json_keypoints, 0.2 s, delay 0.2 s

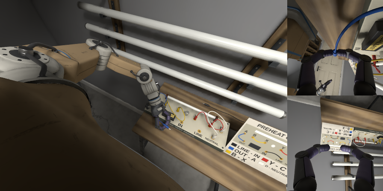R 343 -350 1011, 58 27 -76, -42 91 0, 25, tips 0 -21 130, 0 21 131. L 329 158 831, -9 -65 -75, 98 9 -20, 7, tips 0 12 128, 0 -11 130. Base. Head 46 53. Camera 67 53 1448, 42 44 -80, 72 -69 0
{"right": {"points": [273.3, -382.3, 1102.6, 352.8, -369.9, 1010.8, 333.9, -329.1, 1010.9], "thumb": [0.0, -21.0, 129.8], "index": [0.0, 20.5, 130.8]}, "left": {"points": [340.0, 236.7, 921.0, 341.7, 159.3, 828.4, 315.8, 156.9, 833.7], "thumb": [0.0, 11.7, 128.4], "index": [0.0, -11.4, 130.0]}, "base": [0.0, 0.0, 0.000], "head": [0.806, 0.924]}

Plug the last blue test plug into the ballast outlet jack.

{"right": {"points": [273.1, -381.8, 1102.8, 352.6, -369.7, 1010.9, 333.7, -328.8, 1011.0], "index": [0.0, 20.8, 130.7]}, "left": {"points": [358.1, 296.9, 957.8, 366.6, 210.5, 874.3, 352.3, 201.3, 884.8], "thumb": [0.0, -2.3, 120.4], "index": [0.0, 12.7, 113.1]}, "base": [0.2, 0.0, 0.000]}
